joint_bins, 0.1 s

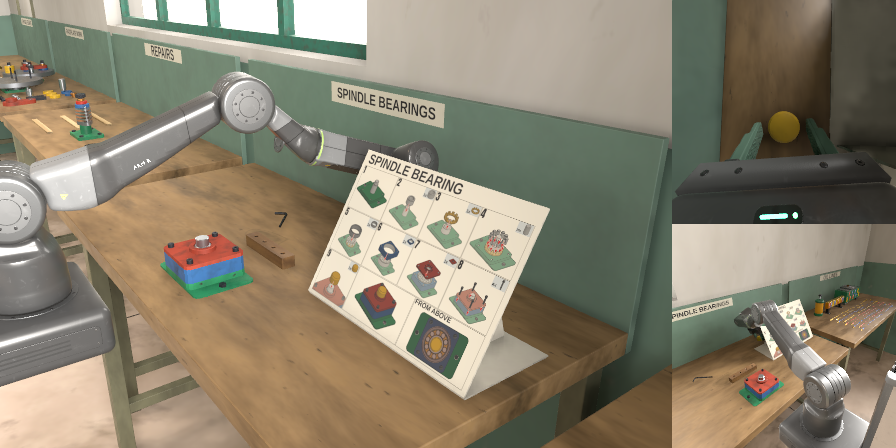R joints 11 79 30 -24 66 80, 792 -293 23, 5 -39 -92, -99 -12 0, 62. Torso joints 536. Base. Camera -35 -1132 576, 52 77 -37, 83 -56 -2

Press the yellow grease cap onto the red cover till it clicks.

128 128 128 128 128 128 51 128 128 128 128
